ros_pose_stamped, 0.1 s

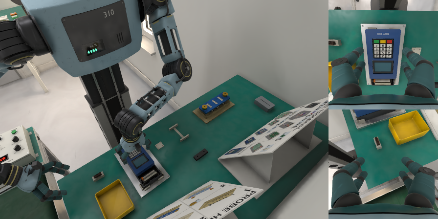R 253 -342 75, 26 62 -74, 92 -39 0, 78, tips 19 -47 131, 19 47 131, -19 47 131, -19 -47 131. L 307 -72 76, -19 0 -98, 1 100 0, 82, tips 19 48 131, 19 -50 131, -19 -51 131, -19 51 131. Base. Camera 726 -189 741, -57 37 -73, 60 80 -6
right_pose: {position: {x: 0.2531, y: -0.3422, z: 0.0750}, orientation: {x: -0.778, y: -0.516, z: -0.298, w: 0.197}}
right_gripper: {position: 0.0775}
right_thumb: {thumb_x: 0.0186, thumb_y: -0.0471, thumb_z: 0.1311}
right_index: {index_x: 0.0186, index_y: 0.0466, index_z: 0.1308}
right_middle: {middle_x: -0.0186, middle_y: 0.0465, middle_z: 0.1314}
right_ring: {ring_x: -0.0186, ring_y: -0.0467, ring_z: 0.1314}
left_pose: {position: {x: 0.3071, y: -0.0718, z: 0.0756}, orientation: {x: -0.006, y: -0.995, z: -0.001, w: 0.097}}
left_gripper: {position: 0.0817}
left_thumb: {thumb_x: 0.0185, thumb_y: 0.0483, thumb_z: 0.1312}
left_index: {index_x: 0.0186, index_y: -0.0496, index_z: 0.1312}
left_middle: {middle_x: -0.0186, middle_y: -0.0515, middle_z: 0.1313}
left_ring: {ring_x: -0.0186, ring_y: 0.0513, ring_z: 0.1313}
base: {forward: 0.0000, left: 0.0000, turn_left: 0.000}

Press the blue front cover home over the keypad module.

right_pose: {position: {x: 0.2529, y: -0.3420, z: 0.0749}, orientation: {x: -0.778, y: -0.516, z: -0.298, w: 0.197}}
right_gripper: {position: 0.0777}
right_thumb: {thumb_x: 0.0186, thumb_y: -0.0472, thumb_z: 0.1311}
right_index: {index_x: 0.0186, index_y: 0.0468, index_z: 0.1308}
right_middle: {middle_x: -0.0186, middle_y: 0.0460, middle_z: 0.1314}
right_ring: {ring_x: -0.0186, ring_y: -0.0469, ring_z: 0.1313}
left_pose: {position: {x: 0.3039, y: -0.0730, z: 0.0755}, orientation: {x: -0.006, y: -0.982, z: -0.002, w: 0.187}}
left_gripper: {position: 0.0730}
left_thumb: {thumb_x: 0.0185, thumb_y: 0.0433, thumb_z: 0.1312}
left_index: {index_x: 0.0186, index_y: -0.0446, index_z: 0.1312}
left_middle: {middle_x: -0.0186, middle_y: -0.0475, middle_z: 0.1313}
left_ring: {ring_x: -0.0186, ring_y: 0.0473, ring_z: 0.1313}
base: {forward: 0.0001, left: 0.0000, turn_left: 0.000}
